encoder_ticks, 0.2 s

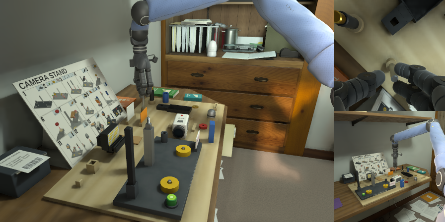R joints 6 127 -35 86 -67 41 -6, 417 -943 108, 0 5 -100, 7 100 5, 12, tips 0 -18 177, 15 17 178, -15 16 178. Torso joints 412. Base. Camera 913 -4 461, -51 -77 -39, -83 56 0
2119,3497,1655,3027,1290,2518,1981,12,0,-18,177,15,17,178,-15,16,178,412,0,0,2048

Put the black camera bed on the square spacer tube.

2123,3490,1652,3032,1296,2507,1987,12,0,-19,177,15,17,179,-15,16,179,412,0,0,2048
